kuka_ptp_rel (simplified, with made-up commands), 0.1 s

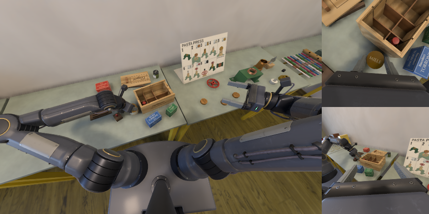R joints 48 -2 -15 115 54 98 49, 311 -331 274, 57 79 -21, 80 -59 -6, 110. L joints 59 58 87 132 90 -65 39, 398 146 66, 36 -25 -90, -57 -82 0, 52. Torso joints 493. Base. Camera 39 -6 651, 50 -5 -86, -9 -100 0

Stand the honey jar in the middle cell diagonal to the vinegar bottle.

L: PTP_REL {A1 0.05, A2 -0.45, A3 0.70, A4 -0.18, A5 0.90, A6 -0.20, A7 -0.26}
L: GRIP(46.6)
